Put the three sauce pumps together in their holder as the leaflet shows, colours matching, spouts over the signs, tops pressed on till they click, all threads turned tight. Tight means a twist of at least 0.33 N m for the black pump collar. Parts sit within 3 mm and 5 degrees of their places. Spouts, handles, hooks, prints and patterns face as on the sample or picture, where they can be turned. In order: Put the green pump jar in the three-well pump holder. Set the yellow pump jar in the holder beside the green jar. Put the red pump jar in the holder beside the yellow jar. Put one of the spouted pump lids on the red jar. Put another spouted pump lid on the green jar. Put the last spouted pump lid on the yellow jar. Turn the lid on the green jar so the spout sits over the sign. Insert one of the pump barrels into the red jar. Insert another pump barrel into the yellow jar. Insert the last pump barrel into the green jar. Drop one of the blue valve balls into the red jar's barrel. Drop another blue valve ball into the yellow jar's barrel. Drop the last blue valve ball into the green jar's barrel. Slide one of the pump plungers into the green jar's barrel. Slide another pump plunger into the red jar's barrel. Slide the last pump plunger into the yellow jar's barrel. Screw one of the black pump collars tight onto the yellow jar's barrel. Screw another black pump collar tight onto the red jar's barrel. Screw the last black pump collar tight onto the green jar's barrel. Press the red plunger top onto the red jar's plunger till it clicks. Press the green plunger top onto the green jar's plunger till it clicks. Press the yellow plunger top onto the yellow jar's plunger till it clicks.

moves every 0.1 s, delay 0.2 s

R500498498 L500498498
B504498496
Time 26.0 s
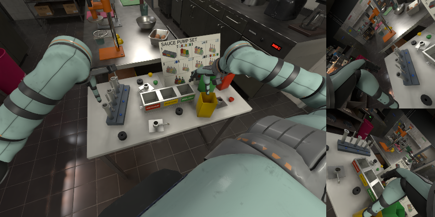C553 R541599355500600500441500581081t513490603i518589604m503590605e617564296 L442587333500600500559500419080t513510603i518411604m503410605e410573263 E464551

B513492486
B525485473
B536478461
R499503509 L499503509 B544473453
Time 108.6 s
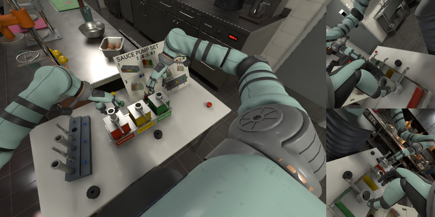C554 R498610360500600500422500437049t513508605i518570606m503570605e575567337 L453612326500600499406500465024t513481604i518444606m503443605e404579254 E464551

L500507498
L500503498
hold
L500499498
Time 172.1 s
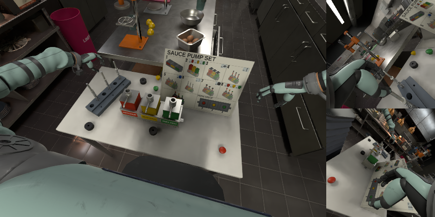C559 R600606321500600500412500548044t512511605i518567606m503567606e632569240 L416623391515596525453529417030t513482605i520439605m505439605e383565293 E514557

L499503499
hold
hold
hold
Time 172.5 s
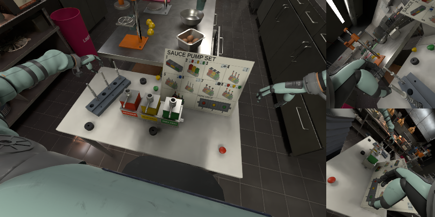C559 R600606321500600500412500548044t512511605i518567606m503567606e632568240 L413626392514596526453529417030t513482605i520439605m505439605e384569294 E514557

hold
hold
L501498499
hold
L501499499
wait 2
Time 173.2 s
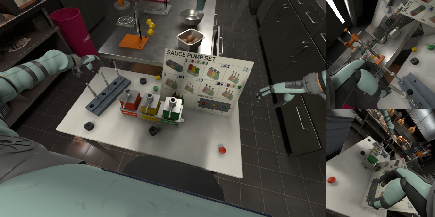C559 R600606321500600500412500548044t512511605i518567606m503567606e632568240 L413626392514596526453529417030t513482605i520439605m505439605e384569294 E514557

hold
L500502498t500494500i500504500m500505500
L500506498
L499513498t500494500i500504500m500505500
L499519498t500495500i500504500m500505500
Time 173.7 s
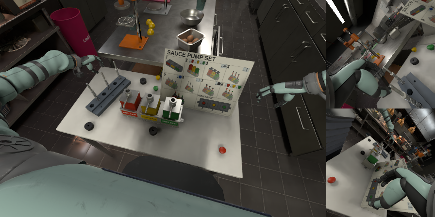C559 R600606321500600500412500548044t512511605i518567606m503567606e632568240 L414627392514596526453529417029t513481605i520440605m505440605e385569294 E514557

L500521499t499495500i500504500m500505500
L500519499t499495500i500504500m500505500
L500514499t500495500i500504500m500505500
L501510498t500495500i500504500m500505500e505506503
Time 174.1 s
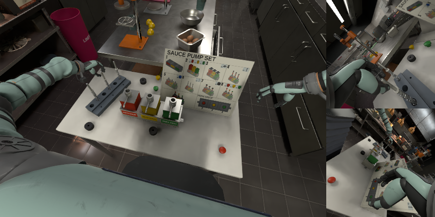C559 R600606321500600500412500548044t512511605i518567606m503567606e632568240 L413635392514596526453529417016t513474605i520445605m505447605e387576294 E514557

L500505498t500494500i500504500m500505500
L500501499t500494500i500505500m500506500
L500500499t500497500i500505500m500506500
Lt500496498i500501499m500502498
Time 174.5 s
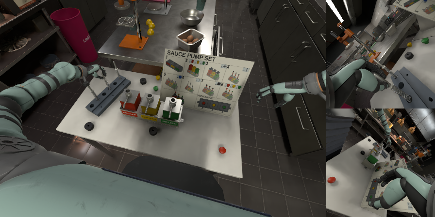C559 R600606321500600500412500548044t512511605i518567606m503567606e632569240 L413641392514596526453529417005t513469605i520450605m505452606e389579294 E514557

Lt501492496i499503498m500502497
Lt501489495i499504498m500502497
Lm500503498
L500497499t501492497
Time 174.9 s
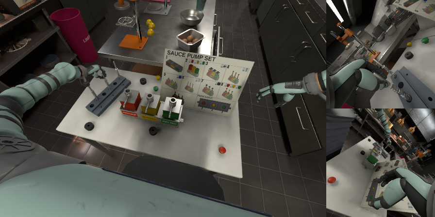C559 R600606321500600500412500548044t512511605i518567606m503567606e632569240 L413641392514596526453529417001t513467605i520450605m505455605e389579295 E514557

L500493499t501493498i498506498
L500486499i498507498
L500475499t500496499i498505498m500500501
L501466498
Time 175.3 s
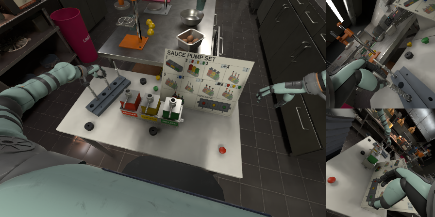C559 R600606321500600500412500548044t512511605i518567606m503567606e632569240 L413640392514596526453529417000t513465604i521450605m505456604e389579294 E514557

L503462497i499505498
L505462496500502499500t501494498m500500499
L513465492501505499500i499506498m500501499
L522468487502508498500t501492497
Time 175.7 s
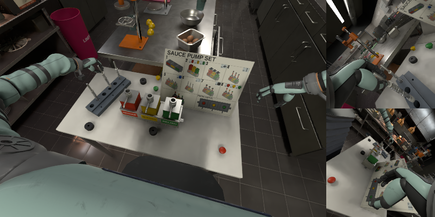C559 R600606320500600500412500548044t512511605i518567606m503567606e632569240 L414628391514596526453529416000t513465604i520450605m505456605e384569293 E514557

L529473483503513497500e494490494
L533478481504517497500
L535481480505518496500i499507498
L536484480504518495500
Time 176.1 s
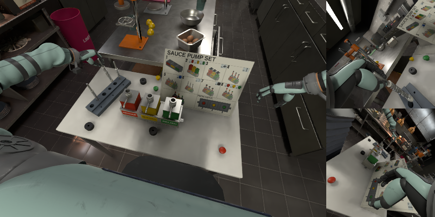C559 R600606321500600500412500548044t512511605i518567606m503567606e632569240 L423615387519594526444533424000t513465604i520450605m505456604e381561291 E514557

L536486480504518495500
L536486480504519495500
L536486480503519495500
L536487480503518494500
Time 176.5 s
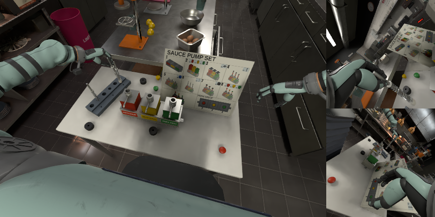C559 R600606321500600500412500548044t512511605i518567606m503567606e632568240 L439607378532591526428541443000t513465604i521451605m505456604e380565289 E514557

L536487480502518494500e509511509
L536486481502518494500
L536486481502518494500e515519512
L536486481501518494500
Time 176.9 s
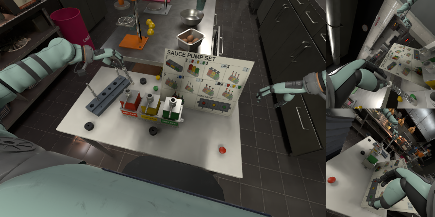C559 R600606321500600500412500548044t512511605i518567606m503567606e632568240 L455602369545587519419549467000t512465604i521451605m505456604e383570291 E514557

L535487481501518494500
L536486481501518494500i498504499m500502499e523518516
L536486481500518494500e526518517
L536487481499518494500e528516518
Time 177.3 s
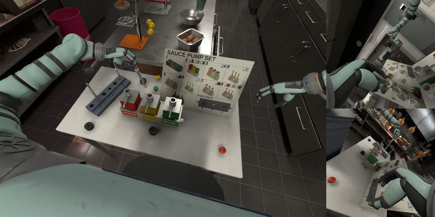C559 R600606321500600500412500548044t512511605i518567606m503567606e632568240 L471597361556583507418556491000t512465604i521451605m505456604e390577297 E514557

L536490481499516495500e529516516
L535492481499513495500
L531496482500509497500
L524502485500505498500
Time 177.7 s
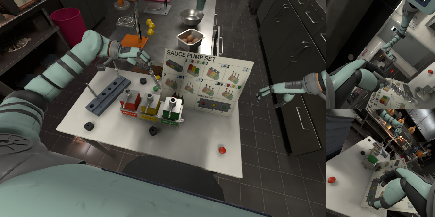C559 R600606320500600500412500548044t512511605i518567606m503567606e632569240 L488592352562578490423563512000t513465604i520449606m505457604e402584304 E514557

L514506491
L506509495
L502507498
L500503499
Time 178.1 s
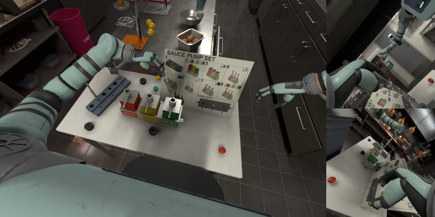C559 R600606320500600500412500548044t512511605i518567606m503567606e632569240 L499593346563576484427565519000t513464604i520449606m505457604e408588306 E514557

hold
L499499499
hold
hold
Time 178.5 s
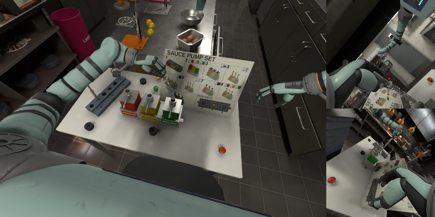C559 R600606320500600500412500548044t512511605i518567606m503567606e632569240 L500595346564575484427566518000t513465604i520449606m505457604e409590306 E514557

hold
hold
L498498499
hold
Lt500493498i499506498
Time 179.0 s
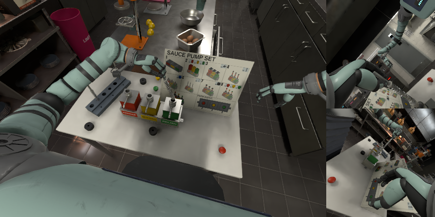C559 R600606320500600500412500548044t512511605i518567606m503567606e632569240 L500596346564575484427566518000t513465604i520449606m505457604e409590306 E514557

L499499499
hold
hold
L500500498
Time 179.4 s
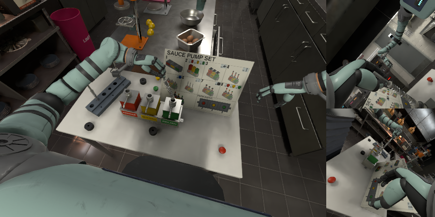C559 R600606320500600500412500548044t512511605i518567606m503567606e632569240 L499596346564576484427566518000t512465604i520450606m505457604e409590306 E514557

L500501497
L500501497t500492497i499506498
L500501498
L500501498
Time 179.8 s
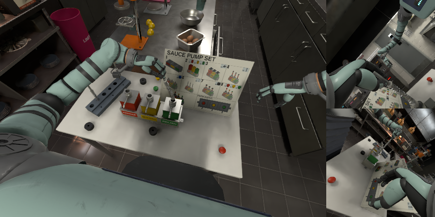C559 R600606320500600500412500548044t512511605i518567606m503567606e632569240 L499596346564575484427566518000t512465604i520450606m505457604e409590305 E514557

L499502498
L497502499
L496501500
L498500500500500501500
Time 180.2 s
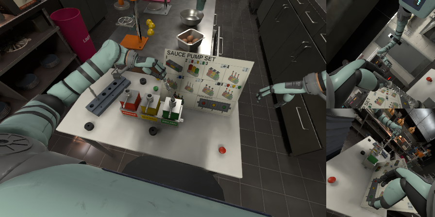C559 R600606320500600500412500548044t512511605i518567606m503567606e632569240 L500598345564575484427566518000t512464604i521450606m505456604e409591305 E514557

L501499499501500503500
L507497497502500506500
L512496495502500509500
L516496494503500512500
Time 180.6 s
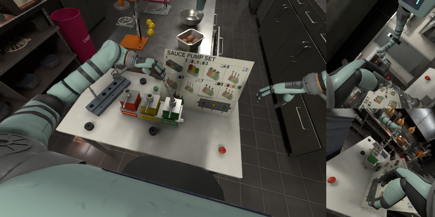C559 R600606320500600500412500548044t512511605i518567606m503567606e632569240 L499599346562577485425564519000t512464604i521450606m505456604e409590305 E514557

L518496494504500513500
L518497495504500513500
L516499495503500512500
L512500495502500509500
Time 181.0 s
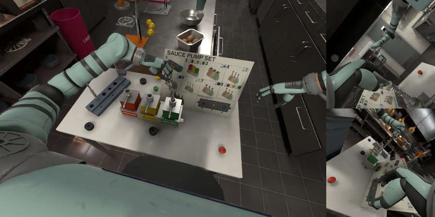C559 R600606321500600500412500548044t512511605i518567606m503567606e632569240 L506598344548587488416549521000t512464604i521450606m505456604e411584311 E514557

L507501497502500506500
L503500498501500503500
hold
hold
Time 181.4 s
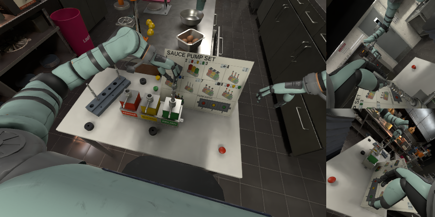C559 R600606320500600500412500548044t512511605i518567606m503567606e632569240 L511599343534593492409535523000t512464604i521450606m505456604e415579316 E514557

L499503499t501491497i499507498m500503499
L499508499t501490496
L499516499
L499524499i498507497
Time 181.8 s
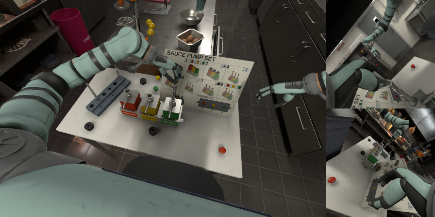C559 R600606320500600500412500548044t512511605i518567606m503567606e632569240 L511599342534594492409535523000t512464604i521450606m505456604e415579316 E514557

L499531499
L498534500m500503499
L498531499
L499525499
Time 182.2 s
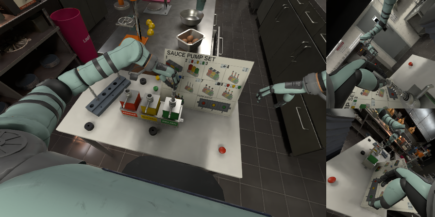C559 R600606321500600500412500548044t512511605i518567606m503567606e632569240 L511610343534594492409535523000t512462603i521450605m505457604e416585313 E514557

L499518499
L499512499
L499507499
L499503499
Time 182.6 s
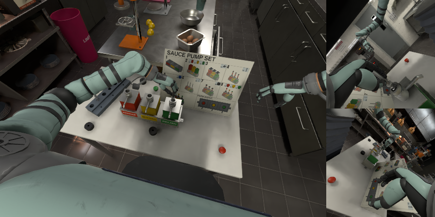C559 R600606321500600500412500548044t512511605i518567606m503567606e632569240 L511621343534594491409535523000t512462603i521450605m505457605e418590310 E514557

hold
hold
hold
L500501500t503492497i498508498
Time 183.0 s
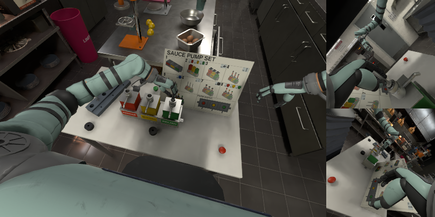C559 R600606321500600500412500548044t512511605i518567606m503567606e632569240 L511624343534594492409535523000t512462603i521450605m505457604e418592310 E514557

L500505500
L500507499
L500507499t502493498i497507498
L500505499t502495499i498506498m500502499
L499503499t502495498
